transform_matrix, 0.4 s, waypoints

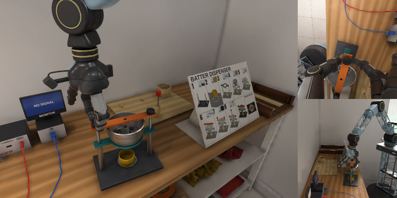R 762 64 220, -1 1 -100, 85 -53 -1, 34, tips 0 -30 176, 30 124 157, 0 28 178, -30 125 157. Camera 465 406 520, 32 -82 -47, -93 -37 2
matrix: 0.526 0.850 -0.008 0.762 0.850 -0.526 0.009 0.064 0.003 -0.011 -1.000 0.220; gripper: 0.034; thumb: 0.000 -0.030 0.176; index: 0.030 0.124 0.157; middle: 0.000 0.028 0.178; ring: -0.030 0.125 0.157

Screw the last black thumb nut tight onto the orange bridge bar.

matrix: 0.476 0.879 -0.008 0.763 0.879 -0.476 0.007 0.064 0.002 -0.010 -1.000 0.220; gripper: 0.035; middle: 0.000 0.027 0.178; ring: -0.030 0.124 0.157
